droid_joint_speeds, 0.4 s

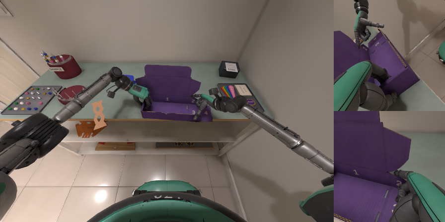R joints 27 52 -38 106 55 -41 52, 515 -141 829, -1 62 -78, 100 -6 -6, 96, tips 12 -29 115, 24 130 111, 6 43 75, -10 40 66, -22 40 58. L joints 57 30 -51 64 93 -79 -80, 543 127 813, 1 -7 -100, 14 99 -7, 6, tips 16 -37 123, 23 -58 124, 7 -57 124, -10 -44 55, -22 -41 51. Torso joints 257. Base. Head 0 46. Camera 126 0 1302, 61 0 -79, 0 -100 0

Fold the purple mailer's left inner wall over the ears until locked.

[-0.16, 0.04, 0.08, 0.20, -0.32, -0.04, 0.36, 0.00, 0.000, 0.000, 0.000, 0.001, 0.001, -0.003, 0.000, 0.000, 0.000, 0.000, 0.000, 0.000, 0.000, 0.000, 0.000, 0.05, -0.06, -0.01, -0.11, 0.02, -0.09, -0.13, 1.00, 0.000, 0.000, 0.000, 0.000, 0.000, 0.000, 0.000, 0.000, 0.000, 0.000, 0.000, 0.000, 0.000, 0.000, 0.000, 0.000, 0.000, 0.000, 0.000, 0.00, 0.00]
